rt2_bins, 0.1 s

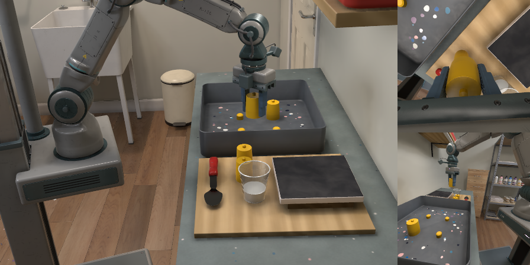R 542 -245 185, 0 1 -100, 51 -86 0, 45. Base. Camera 96 -1356 734, 22 86 -46, 96 -28 -6

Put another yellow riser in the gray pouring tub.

0 140 141 126 128 128 128 175 128 128 128
